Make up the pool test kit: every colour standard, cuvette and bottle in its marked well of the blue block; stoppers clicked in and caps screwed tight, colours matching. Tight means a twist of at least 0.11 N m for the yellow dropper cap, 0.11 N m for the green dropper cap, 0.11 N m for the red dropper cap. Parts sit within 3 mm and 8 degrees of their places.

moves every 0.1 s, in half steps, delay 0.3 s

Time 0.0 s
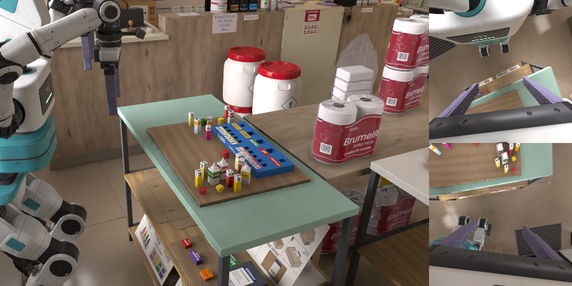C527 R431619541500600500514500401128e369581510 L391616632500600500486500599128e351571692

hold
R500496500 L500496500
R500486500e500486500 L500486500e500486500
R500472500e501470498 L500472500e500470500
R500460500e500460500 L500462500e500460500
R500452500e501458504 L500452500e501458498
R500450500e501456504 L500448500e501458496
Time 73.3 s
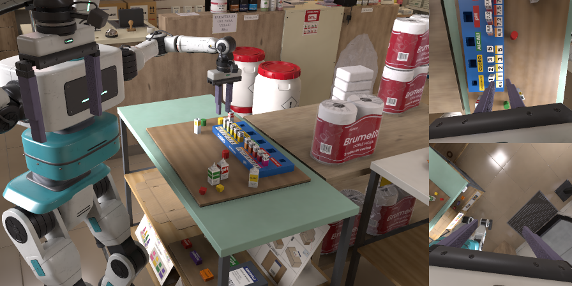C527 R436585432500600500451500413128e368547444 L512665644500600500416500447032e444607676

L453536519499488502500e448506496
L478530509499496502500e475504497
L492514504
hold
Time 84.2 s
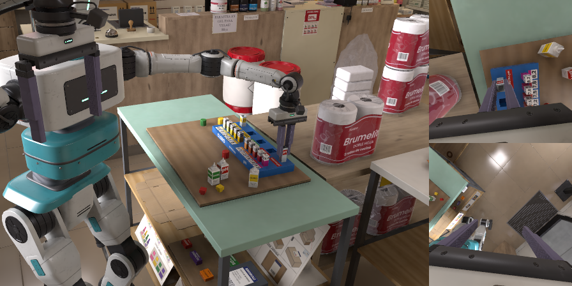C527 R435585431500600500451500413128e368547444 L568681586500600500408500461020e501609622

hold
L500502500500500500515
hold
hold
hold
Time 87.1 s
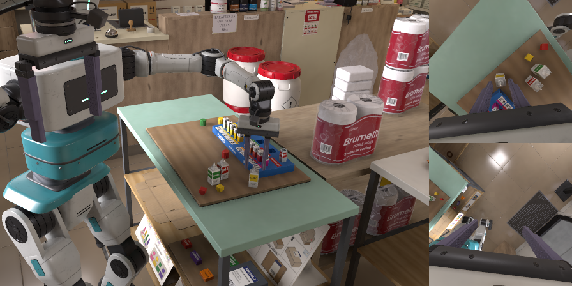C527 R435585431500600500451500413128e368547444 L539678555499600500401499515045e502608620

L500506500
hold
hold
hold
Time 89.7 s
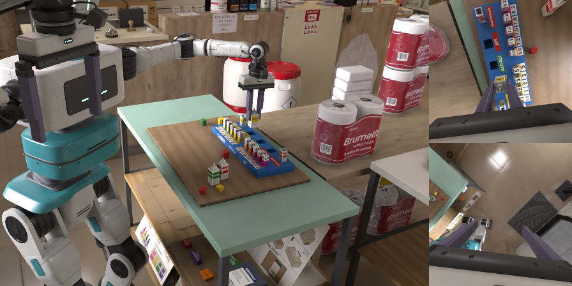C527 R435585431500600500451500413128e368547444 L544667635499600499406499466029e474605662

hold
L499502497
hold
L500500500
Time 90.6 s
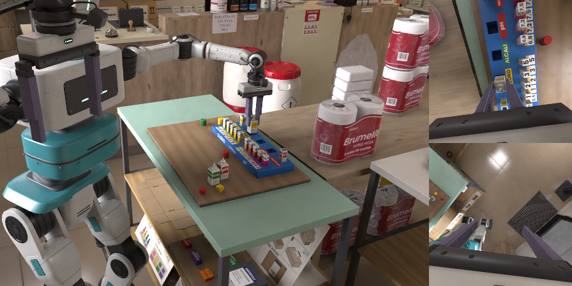C527 R435585431500600500451500413128e368547444 L545677642500600500408500461029e473606663

L500524500
L500520500
L500512500
hold
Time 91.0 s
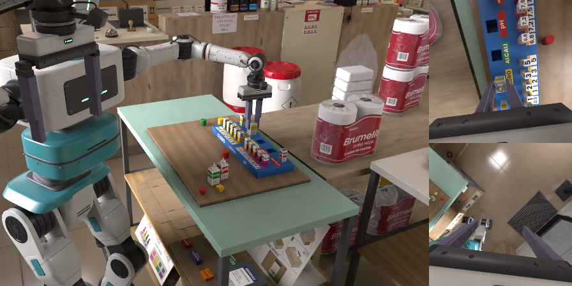C527 R435585431500600500451500413128e368547444 L544681642500600499408500461029e473607663

hold
hold
L500502500500500500515
hold
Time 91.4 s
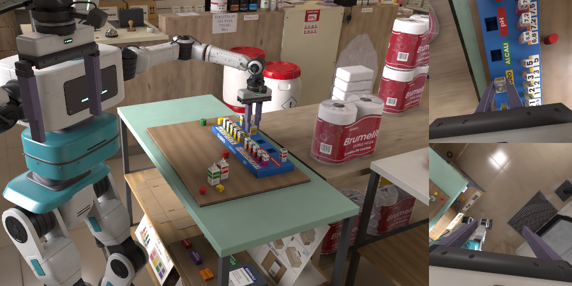C527 R435585431500600500451500413128e368547444 L544683642500600499408500461029e473607663

hold
hold
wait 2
L500484500
L500456500
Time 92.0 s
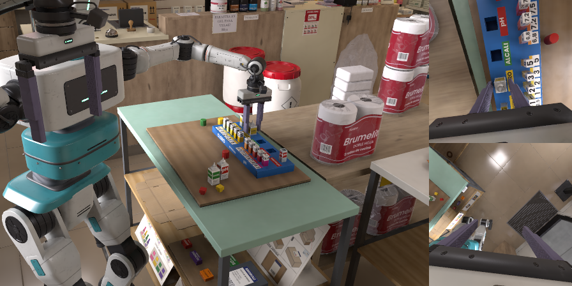C527 R436585431500600500451500413128e368547444 L545684642500600499408500461044e473607663

L499426497500498500500
L498404495500494500500
L487412472499480502500
L470446431499458502500
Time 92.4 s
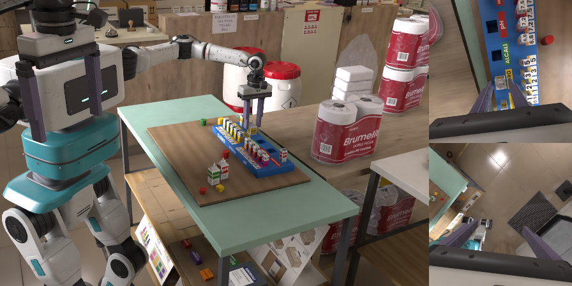C527 R436585431500600500451500413128e368547444 L544677642500600499408500461044e472606663

L457478401502442501500
L452492393502438501500
L451500390499440502500
Re500500500 L451502390497440501500e521494482
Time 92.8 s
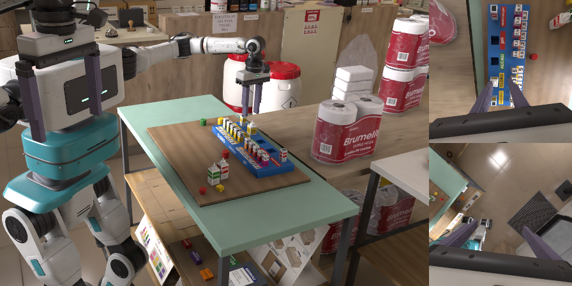C527 R435585431500600500451500413128e368547444 L540662631500600499419500441044e472605663

L450504392499438502500e528492476
L451502390499438502500e537494469
L451504390497438501500
L452502391497438501500
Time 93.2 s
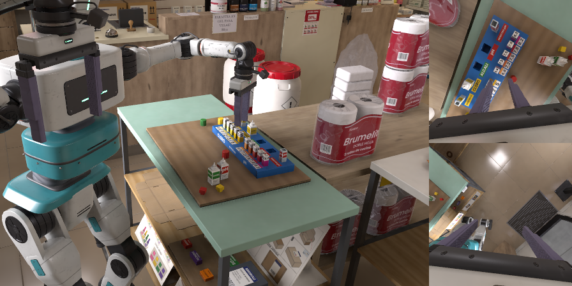C527 R436585431500600500451500413128e368547444 L529661607501600500455500411044e475605661

L452502393499438502500
L452504393499438502500
L452512397498440499500e546494432
L457524403498444499500
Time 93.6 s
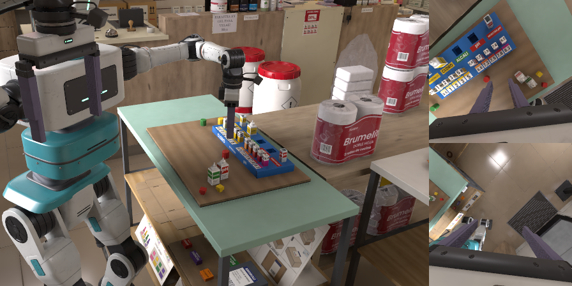C527 R435585431500600500451500413128e368547444 L518662583500600500500500400044e484604652

L466534424497456501500
L478542456499474502500
L490534479499488502500
L498516493
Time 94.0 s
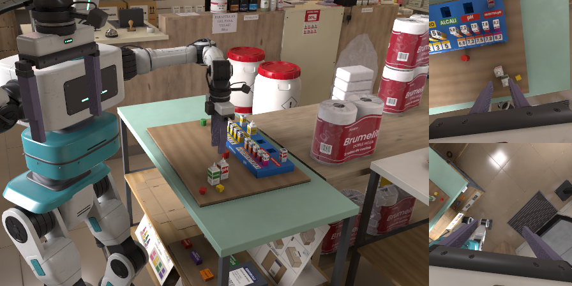C527 R435585431500600500451500413128e368547444 L509664564501600500539500408044e495603637

L500504500498498499500
hold
hold
L500524500
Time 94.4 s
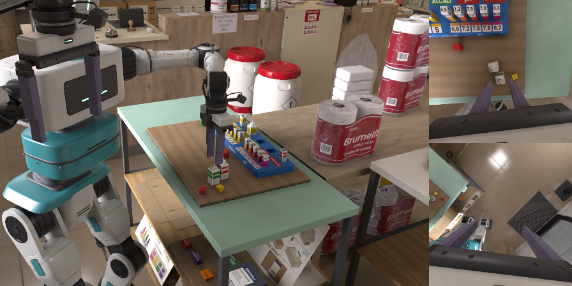C527 R436585431500600500451500413128e368547444 L506671557500600500550500413044e498606632

L500550500
L502558501
L502554501
L500538500
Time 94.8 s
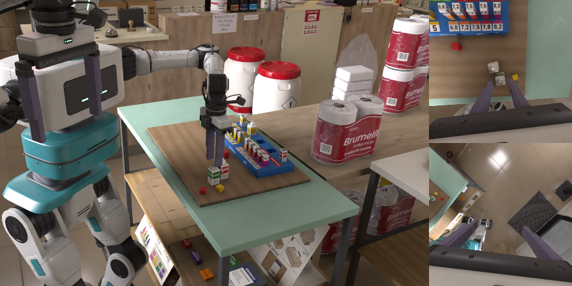C527 R435585431500600500451500413128e368547444 L506675557500600500550500414044e498606632

L500520500500502500477
L500508500
hold
hold
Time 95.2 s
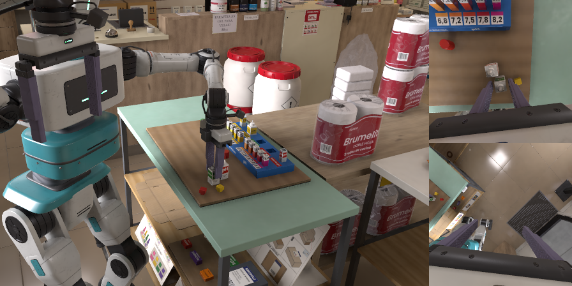C527 R436585431500600500451500413128e368547444 L506684557500600500550500414044e498611632

hold
hold
L500494500500500500491
L500468500
L501436498
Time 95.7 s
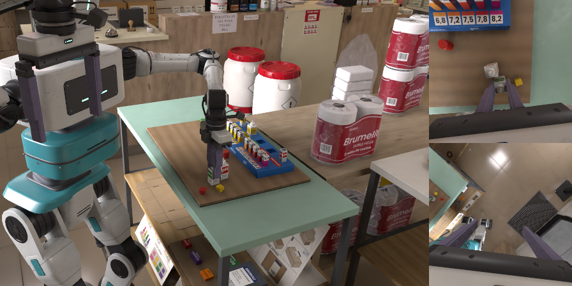C527 R435585431500600500451500413128e368547444 L506686557500600500550500413029e498611632

L500406500e502460501
L502390505e499454504
L518402528
L538428554500502500500
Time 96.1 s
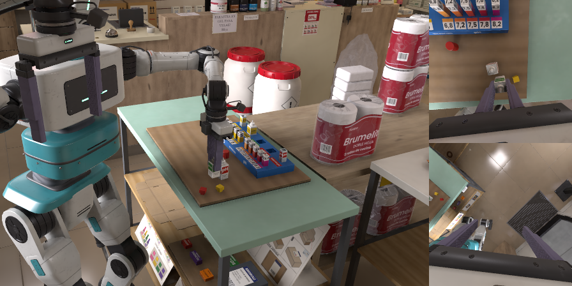C527 R436585431500600500451500413128e368547444 L506676557500600499550499413029e498609632

L556464580499504502500
L565494596502506501500
L570510600
L572516601501504498500
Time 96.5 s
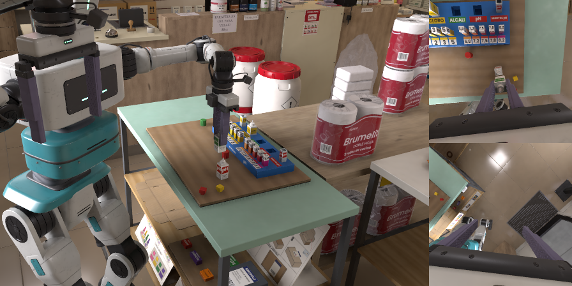C527 R435585431500600500451500413128e367546444 L512657565500600499549499413029e495601637

L571516603501506498500
L569516602503506499500
L572516601503504499500
L573518599501504498500
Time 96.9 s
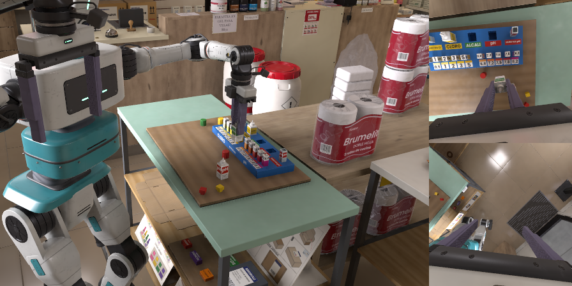C527 R435585431500600500451500413128e367546444 L526658585500600499546499411029e487603649

L569528597501506498500
L563540589501506498500
L548554567
L532562541501504496500
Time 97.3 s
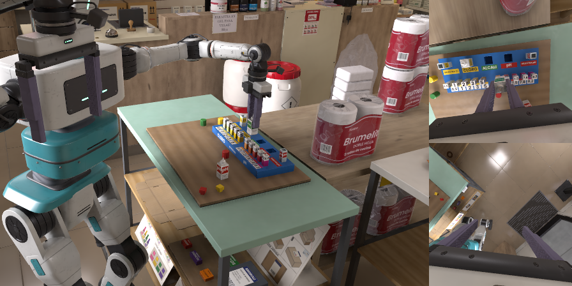C527 R435585431500600500451500413128e367546444 L543663610499600499542500409029e483604654

L515548518
L503528503
L501512498
hold
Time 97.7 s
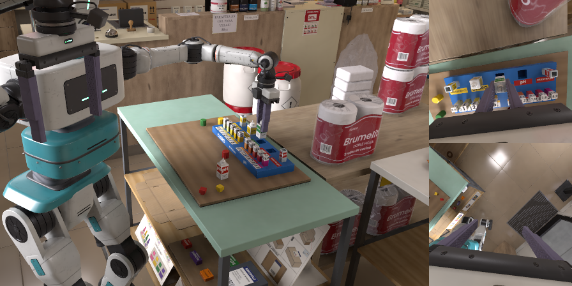C527 R436585431500600500451500413128e367546444 L552675624500600499539500408029e483607654

hold
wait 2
L499504497
L501510498
L500520500
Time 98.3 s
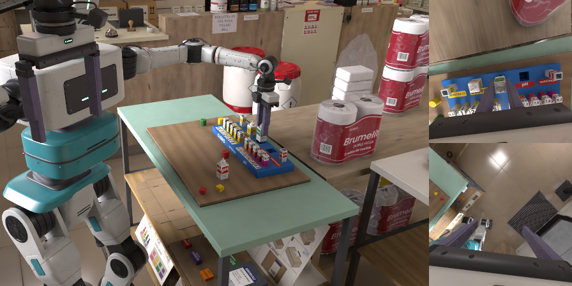C527 R435585431500600500451500413128e367546444 L552677623501600500539499408029e483607654

L500524500
L500524500e505498498
L500522500
L500512500500500500500
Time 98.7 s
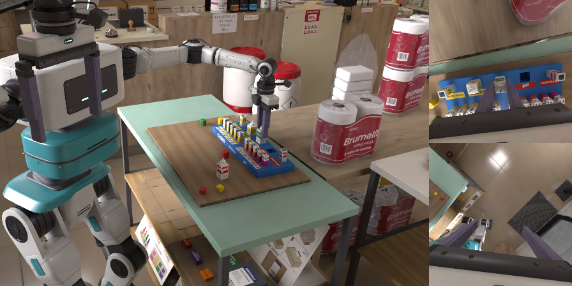C527 R436585431500600500451500413128e367546444 L552680623500600499539499408029e483608654

hold
hold
L500502500500498500515
hold
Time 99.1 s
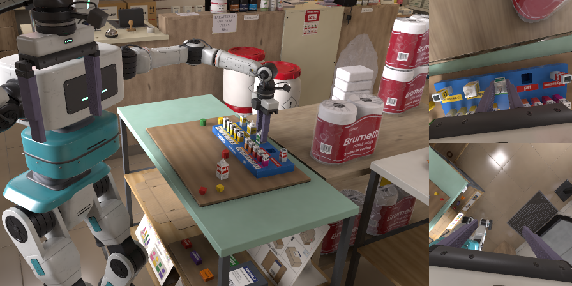C527 R435585431500600500451500413128e367546444 L552684623500600500539500408029e484608653

hold
hold
hold
hold
L500484500
